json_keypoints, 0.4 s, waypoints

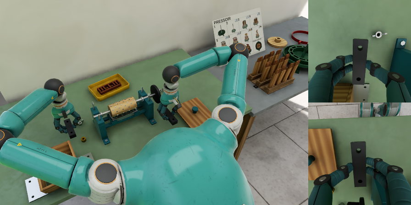R 365 -166 80, 0 0 -100, -1 100 0, 22, tips 0 -20 145, 12 19 147, -12 19 146. L 524 261 75, 0 0 -100, -2 -100 0, 22, tips 0 19 145, 12 -20 147, -12 -20 146. Base. Camera -283 274 921, 62 -35 -70, -49 -87 -1
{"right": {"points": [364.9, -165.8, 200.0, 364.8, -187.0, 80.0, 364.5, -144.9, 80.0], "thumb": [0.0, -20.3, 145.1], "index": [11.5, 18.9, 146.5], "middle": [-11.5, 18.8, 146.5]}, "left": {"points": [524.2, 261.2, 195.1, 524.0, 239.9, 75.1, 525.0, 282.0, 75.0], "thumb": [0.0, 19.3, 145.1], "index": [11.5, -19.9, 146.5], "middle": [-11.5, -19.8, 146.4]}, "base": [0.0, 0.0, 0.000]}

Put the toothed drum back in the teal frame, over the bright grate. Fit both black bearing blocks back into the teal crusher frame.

{"right": {"points": [403.2, -148.6, 318.8, 402.9, -162.3, 198.8, 402.8, -135.3, 198.7], "thumb": [0.0, 2.8, 134.5], "index": [11.5, -0.3, 139.1], "middle": [-11.5, 1.5, 140.0]}, "left": {"points": [504.8, 182.9, 308.2, 504.6, 169.0, 188.3, 505.3, 196.1, 188.2], "thumb": [0.0, -3.4, 135.2], "index": [11.5, -0.4, 139.2], "middle": [-11.5, -2.1, 140.1]}, "base": [-0.1, -0.1, 0.000]}
